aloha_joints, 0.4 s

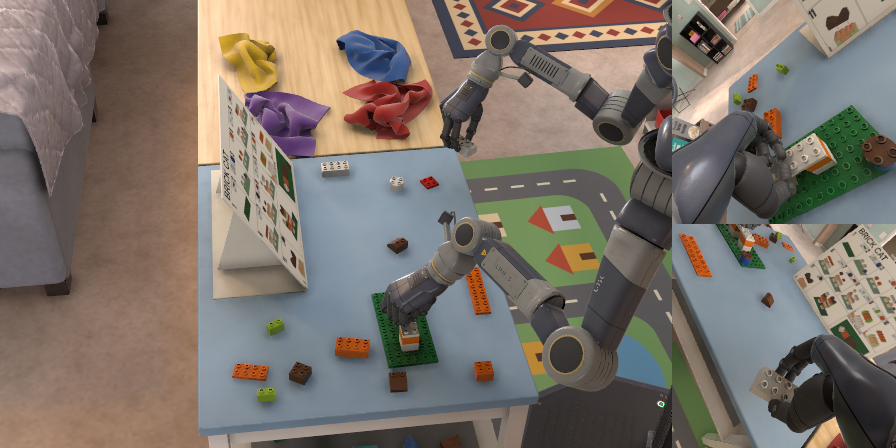R joints 47 33 -34 80 54 -92 -63, 494 -254 871, 0 0 -100, 52 85 1, 25, tips 14 26 124, 23 66 125, 6 67 125, -10 43 56, -22 42 51. L joints 63 43 -103 99 6 -77 75, 475 245 809, 1 0 -100, -88 -47 -1, 0, tips 18 -37 105, 19 -57 106, 7 -43 74, -10 -40 66, -21 -39 60. Torso joints 603. Base. Camera 182 1436 2138, 26 -70 -66, -94 -33 -1
[1.108, 0.752, -1.792, 1.733, 0.100, -1.346, 1.309, 0.00, 0.018, -0.037, 0.105, 0.019, -0.057, 0.106, 0.007, -0.043, 0.074, -0.010, -0.040, 0.066, -0.021, -0.039, 0.060, 0.813, 0.570, -0.600, 1.404, 0.939, -1.609, -1.102, 0.26, 0.014, 0.026, 0.124, 0.023, 0.066, 0.125, 0.006, 0.067, 0.125, -0.010, 0.043, 0.056, -0.022, 0.042, 0.051, 0.603, 0.000, 0.000, 0.000]

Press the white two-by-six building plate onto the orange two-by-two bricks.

[1.102, 0.739, -1.807, 1.687, 0.093, -1.310, 1.317, 0.00, 0.018, -0.042, 0.103, 0.020, -0.052, 0.105, 0.007, -0.043, 0.071, -0.010, -0.040, 0.063, -0.020, -0.039, 0.057, 0.806, 0.578, -0.600, 1.395, 0.941, -1.607, -1.098, 0.11, 0.019, 0.061, 0.109, 0.020, 0.047, 0.118, 0.005, 0.050, 0.118, -0.010, 0.043, 0.056, -0.021, 0.041, 0.051, 0.602, 0.000, 0.000, 0.000]
